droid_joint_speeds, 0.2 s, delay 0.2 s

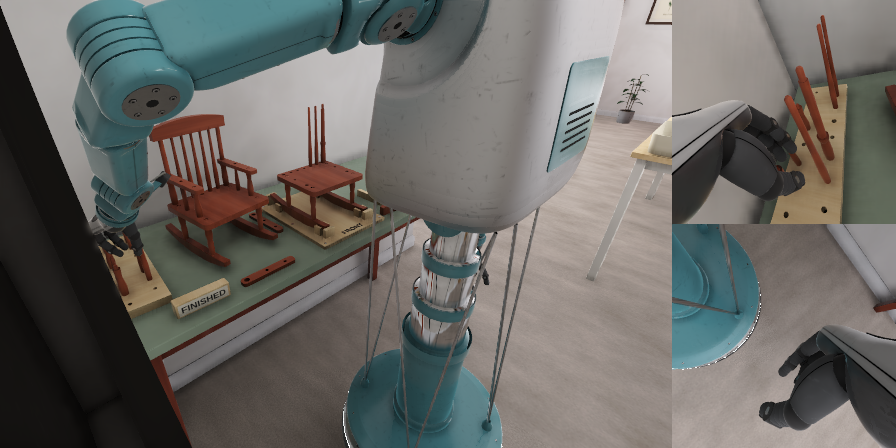R joints -9 27 -46 54 23 -31 25, 36 -299 542, -66 -6 -75, 74 7 -67, 24, tips 15 19 124, 16 74 126, 6 43 74. L joints 50 75 -90 80 25 -16 103, 449 531 844, 17 -24 -96, -81 -58 0, 23, tips 15 -28 124, 24 -66 126, 7 -66 125. Torso joints 394. Base. Camera -310 647 1260, 63 -60 -49, -69 -73 0

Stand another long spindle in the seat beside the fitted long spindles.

[0.00, 0.00, 0.00, 0.00, 0.00, 0.00, 0.00, 0.74, 0.000, 0.000, 0.000, 0.000, 0.000, 0.000, 0.000, 0.000, 0.000, -0.04, -0.07, 0.04, -0.04, -0.04, -0.02, 0.04, 0.76, 0.000, 0.000, 0.000, 0.000, 0.000, 0.000, 0.000, 0.000, 0.000, 0.000, 0.000, 0.000, 0.00]
